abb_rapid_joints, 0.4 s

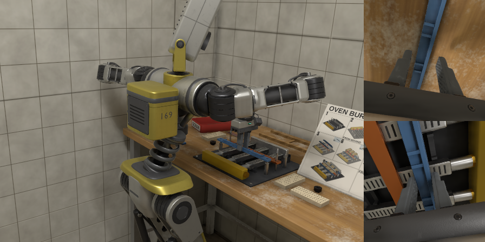R joints 101 27 -110 121 -89 72 2, 330 -65 70, 0 0 -100, -100 0 0, 23. L joints 109 99 -123 131 -102 81 -57, 273 380 45, 0 0 -100, 100 0 0, 40. Torso joints 425. Base. Camera -728 -1010 602, 59 75 -29, 79 -61 3
T_ROB_R: MoveAbsJ [100.5,26.9,-109.7,120.7,-89.2,72.4,1.9], vmax, fine, tool0;
T_ROB_R: g_MoveTo 23.5;
T_ROB_L: MoveAbsJ [108.7,98.8,-122.8,130.5,-101.7,81.2,-56.7], vmax, fine, tool0;
T_ROB_L: g_MoveTo 39.5;
Set_torso [424.7];
Set_base [0.0,0.0,0.0];

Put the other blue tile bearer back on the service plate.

T_ROB_R: MoveAbsJ [99.4,26.6,-110.6,120.3,-90.8,71.7,2.1], vmax, fine, tool0;
T_ROB_R: g_MoveTo 0.0;
T_ROB_L: MoveAbsJ [104.2,96.5,-126.7,128.3,-105.9,73.3,-55.9], vmax, fine, tool0;
